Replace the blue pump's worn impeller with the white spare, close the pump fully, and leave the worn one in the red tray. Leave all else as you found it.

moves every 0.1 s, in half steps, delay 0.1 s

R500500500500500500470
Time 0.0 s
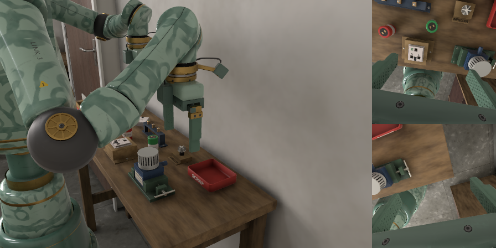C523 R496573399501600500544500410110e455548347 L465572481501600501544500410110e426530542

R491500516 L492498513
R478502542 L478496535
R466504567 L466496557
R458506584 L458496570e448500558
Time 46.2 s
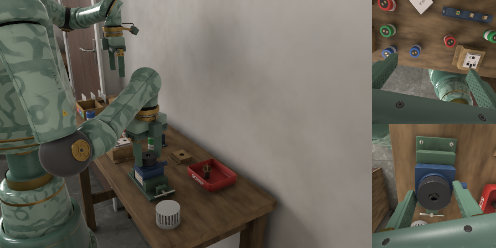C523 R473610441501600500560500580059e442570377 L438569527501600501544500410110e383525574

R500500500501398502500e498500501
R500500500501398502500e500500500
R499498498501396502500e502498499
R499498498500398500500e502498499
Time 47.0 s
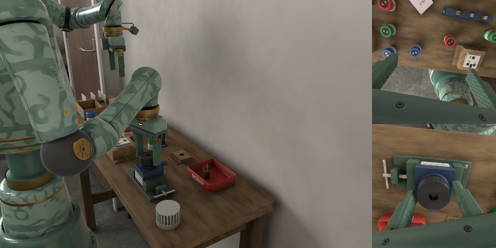C523 R473610441500600500419500559059e443569377 L438569527501600501544500410110e383525574

R500498500500396500500e499500498
R499498498501398502500e503498498
R500498500501414502500e503498498
R500500500500438500482e500500500
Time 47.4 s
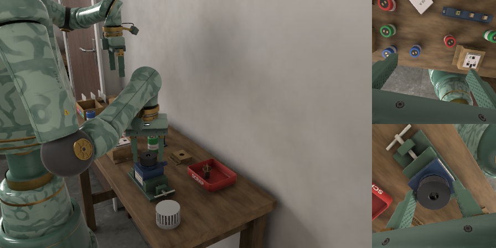C523 R473609441500600500401500485059e443569377 L438569527501600501544500410110e383525574

R500500500500464500500
hold
hold
R500500500500500500500
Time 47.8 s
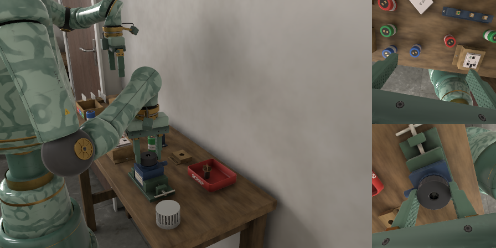C523 R473609441500600500407500463048e444569376 L438569527501600501544500410110e383525574

hold
R500500500500500500490
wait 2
R500500500500544500500
R500500500500590500500
R500500500500606500500
R501500502499606498500
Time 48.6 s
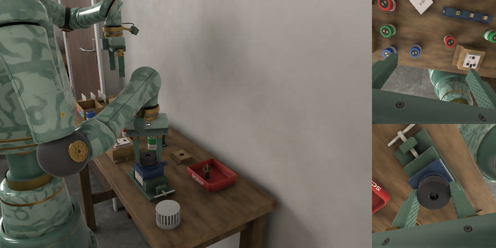C523 R473609441500600500400500496048e439571379 L438569527501600501544500410110e383525574

R501500502499604498500
R501500502499606498500
R501500502499606498500
R501500502499606498500
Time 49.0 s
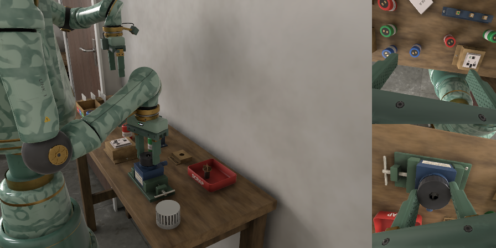C523 R473609441500600500427500569048e427574388 L438569527501600501544500410110e383525574

R500500500499604498500
R500500500497604499500e471498535
R500500500497606499500e497500507
R500500500497606499500e503502498
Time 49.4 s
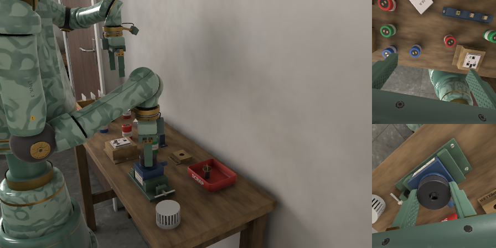C523 R473610441500600501499499600048e417574399 L438569527501600501544500410110e383525574

R500500500497604499500e503500501
R498500501497604499500e507500495
R498500501496604501500e508500497
R498500501497604502500e506500501
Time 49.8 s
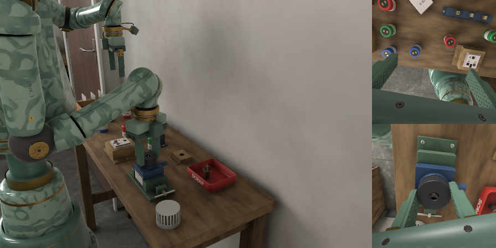C523 R473610441501600501572499569048e417574399 L438569527501600501544500410110e383525574

R498500501498604501500e504500499
R498500501498600501500e508502497
R498500501498582501500e506500501
R498500501499562503500e504500502
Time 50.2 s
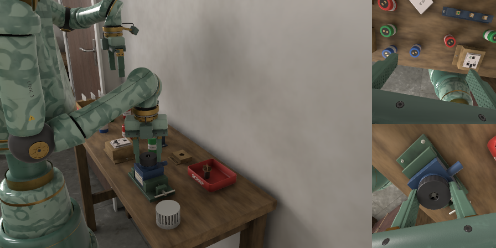C523 R473610441501600500600499498048e416574399 L438569527501600501544500410110e383525574

R498500501499544503500e508500497
R498500501499532503500e510500493
R498500501499530503500e504500499
R498500501499530503500e503500501
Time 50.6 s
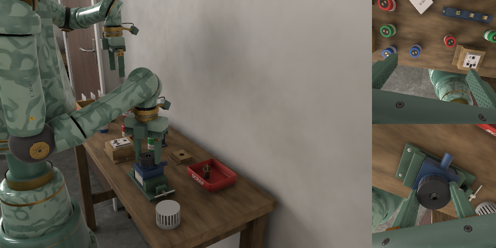C523 R473610441501600500592499462048e417574398 L438569527501600501544500410110e383525574

R498498501499530503500
R498498501499528503500e503500501
R498498501501522502500e508502494
R498498501501516502500
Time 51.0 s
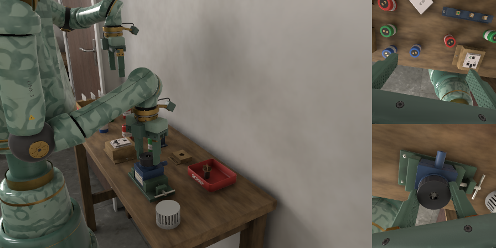C523 R473610441501600500582499443048e417574399 L438569527501600501544500410110e383525574

R499500498500496500500e495498503
hold
R499500498
hold
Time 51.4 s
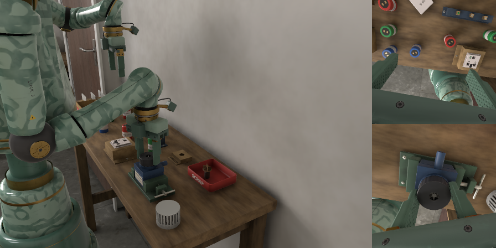C523 R473610441500600500582500442048e417574399 L438569527501600501544500410110e383525574

hold
R499500498500498500526
hold
hold
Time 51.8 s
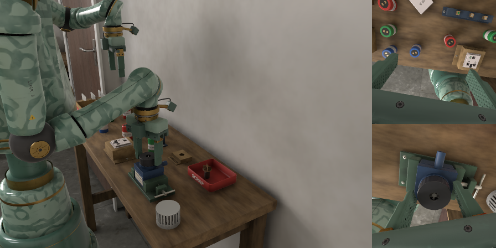C523 R473610441500600500582500442073e417574399 L438569527501600501544500410110e383525574

hold
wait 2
R500474500
R502450496499502498500
R512456472500506500500e555500445
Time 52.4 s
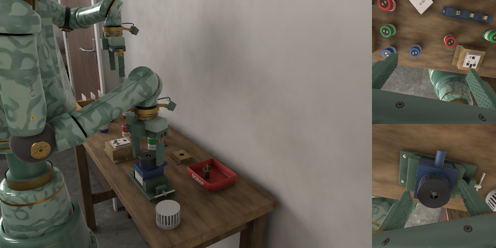C523 R473608441500600500582500443074e419574398 L438569527501600501544500410110e383525574

R522472444501508502500e557494420
R529486422501512502500e532490422
R535494406500514500500e500492444
R535504403500514500500e480496468
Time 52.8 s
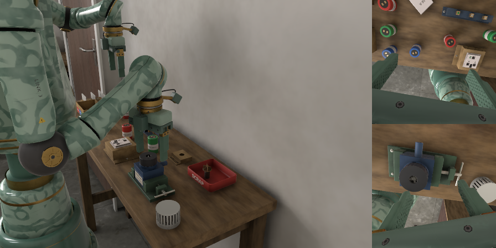C523 R477601430500600500578500438074e428573383 L439569527501600501544500410110e383525574

R536514405500516500500e474500484
R534528409498516501500e470502506
R530540414497514499500e470504523
R520550440497512499500e471506539
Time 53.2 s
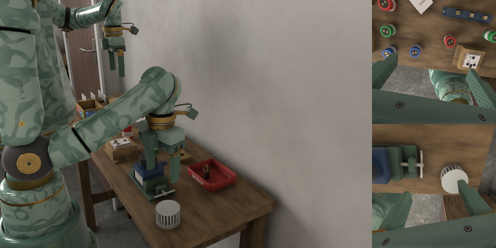C523 R485604409500600501571500429074e423573379 L438569527501600501544500410110e383525574

R510554469497510499500e476508546
R504534488499506498500
R501512497
hold
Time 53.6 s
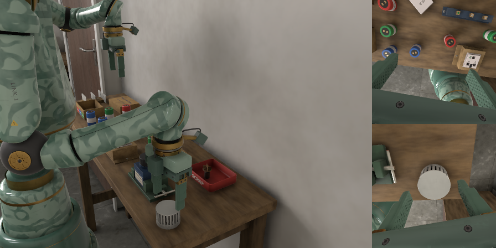C523 R489613400500600500565500424074e419574387 L438569527501600501544500410110e383525574

R498500501
hold
hold
R498530501
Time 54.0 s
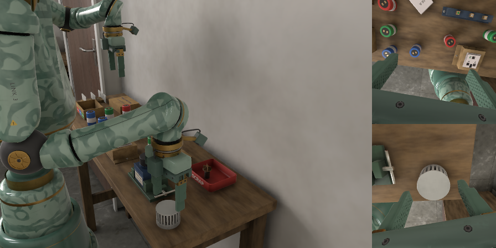C523 R488614400501600500565499424074e418574387 L438569527501600501544500410110e383525574

R498558501501500502500
R498552501
R500534500
R499518498
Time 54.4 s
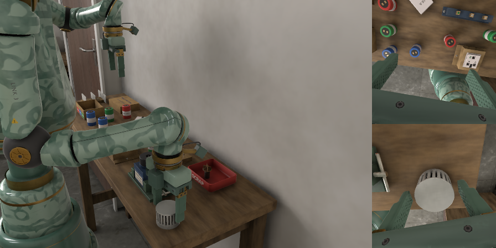C523 R488623400500600500565500424074e416574394 L438569527501600501544500410110e383525574

hold
hold
R500500500500500500476
hold
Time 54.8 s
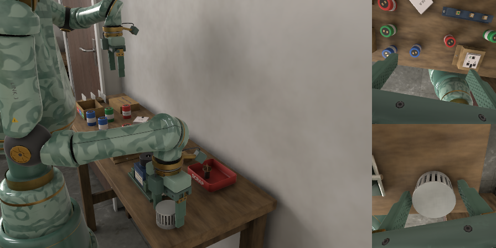C523 R488625400500600500565500424074e416574396 L438569527501600501544500410110e383525574

hold
R500498500
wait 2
R500500500499500498490
hold
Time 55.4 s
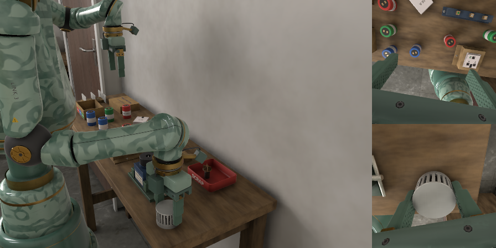C523 R488625400500600500565500424057e416574396 L438569527501600501544500410110e383525574

hold
hold
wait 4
R499480498e504500481
R499458498
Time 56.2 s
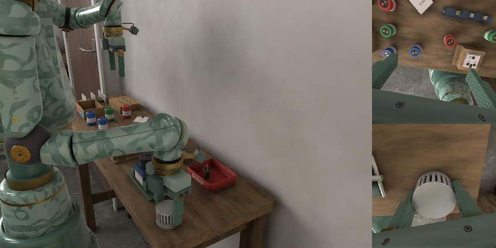C523 R488625400501600500565499424056e416574396 L438569527501600501544500410110e383525574

R500434500
R501416504e530496438
R493416525e538492428
R483428546
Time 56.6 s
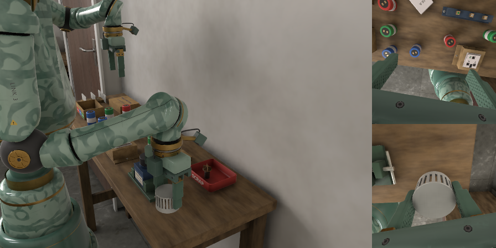C523 R488611400501600499565499424056e419574386 L438569527501600501544500410110e383525574

R474442571e550488446
R467458593e565484453
R463476598e570484474
R461486599e564488502
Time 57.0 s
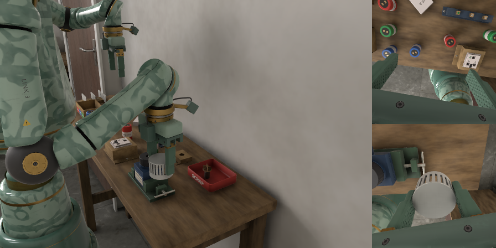C523 R483598415501600499565498424056e430571374 L438569527501600501544500410110e383525574

R462496596e553496527
R465506590e532502543
R475518566
R486524536
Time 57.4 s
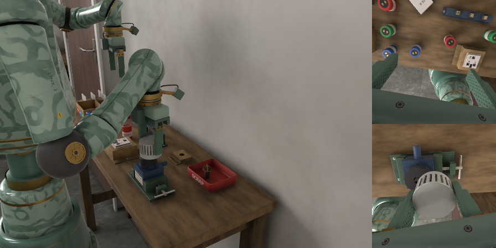C523 R475598436500600499565499424056e442570378 L438569527501600501544500410110e383525574

R491516516
R496504505500500500500
R500500500
hold
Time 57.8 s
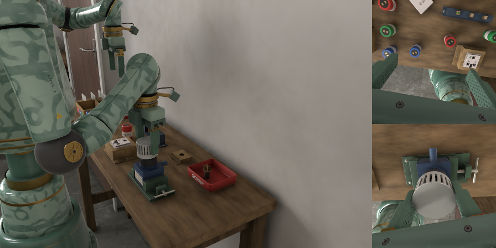C523 R473601441500600500565500424056e437572383 L438569527501600501544500410110e383525574

hold
R500504500
R500508500
R500510500
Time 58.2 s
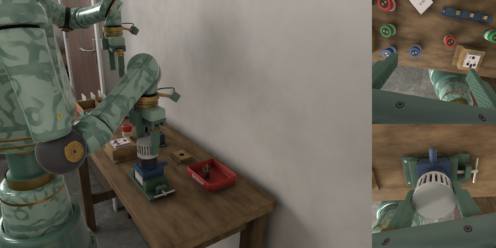C523 R473601441500600500565500424056e437572383 L438569527501600501544500410110e383525574

R500510500
R500510500
R500510500
R500510500
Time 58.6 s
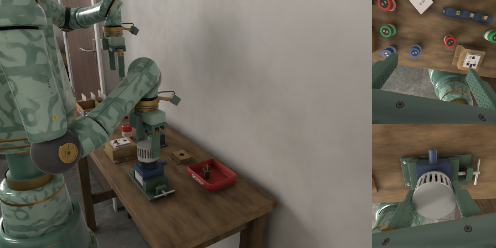C523 R473604441500600500565500424056e434573385 L438569527501600501544500410110e383525574

R500510500
R499510498
R499510498
R500510500
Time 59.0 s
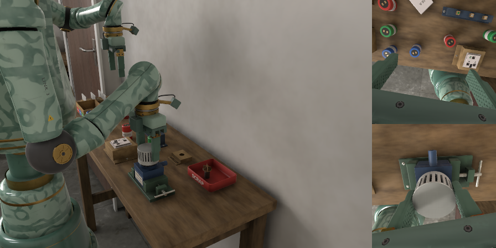C523 R473606441500600500565500424056e431573386 L438569527501600501544500410110e383525574

R500510500
R500510500
R500510500
R499510498
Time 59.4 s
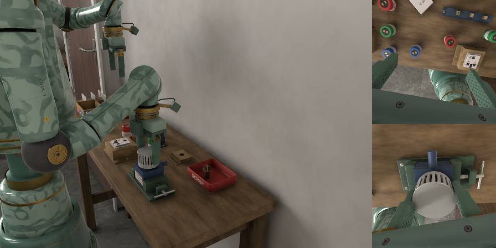C523 R473609441500600500565500424056e428574388 L438569527501600501544500410110e383525574

R499512498e494500499
R499516498
R499518498
R499518498
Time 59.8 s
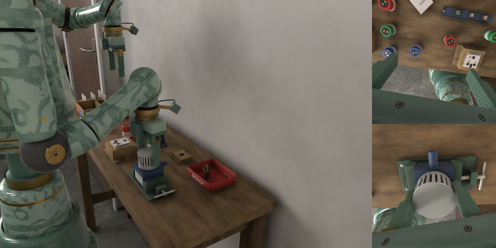C523 R473610441500600501565501424056e428574388 L438569527501600501544500410110e383525574

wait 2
R499510498
R499502498
R499500498
R499498498
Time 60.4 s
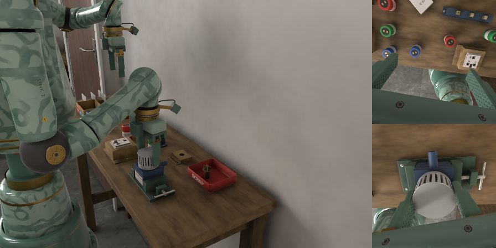C523 R473610441500600501565501424056e428574388 L438569527501600501544500410110e383525574

hold
hold
R499498498497500499529
hold
hold
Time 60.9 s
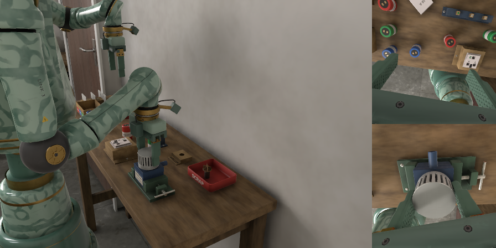C523 R473610441500600501565501424056e427574388 L439569527501600501544500410110e383525574

hold
R500478500500500500500
R501442502
R500412500502500499500e621466446
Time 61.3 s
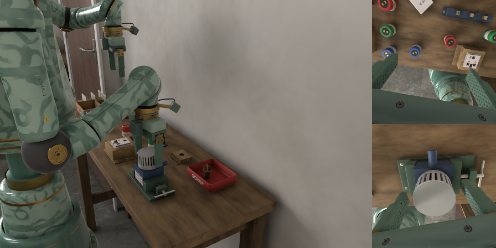C523 R473609441500600500565500424085e430573387 L438569527501600501544500410110e383525574

R493396493e665432426
R476412475e635426432
R459444458498500504500e565448443
R461474464e519476460
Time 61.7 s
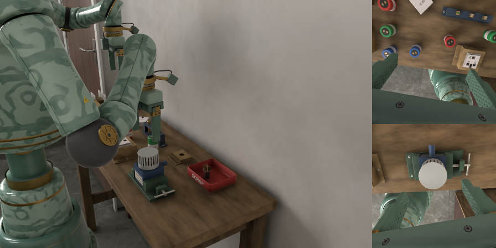C523 R471588439502600500565499424085e458562373 L439569527501600501544500410110e383525574

R480490485
hold
hold
hold
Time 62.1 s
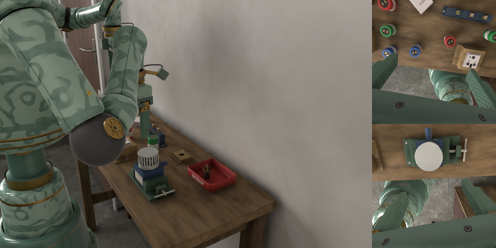C523 R466584434500600500565500424085e460559368 L438569527501600501544500410110e383525574

R499498498
hold
hold
hold
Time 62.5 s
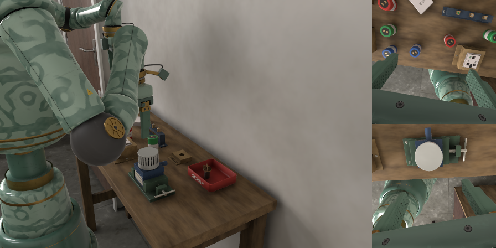C523 R466584434500600500565500424085e460558368 L438569527501600501544500410110e383525574

hold
hold
hold
hold
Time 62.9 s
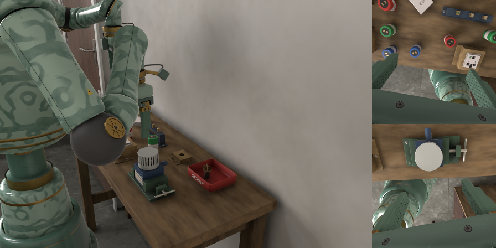C523 R466584434500600500565500424085e460558368 L438569527501600501544500410110e383525574

hold
hold
hold
hold
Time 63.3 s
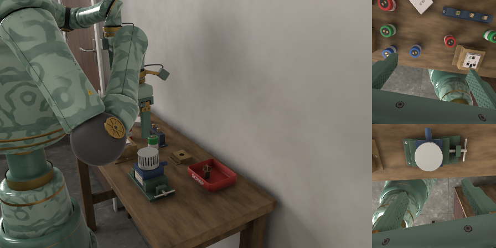C523 R466584434500600500565500424085e460558368 L438569527501600501544500410110e383525574

done
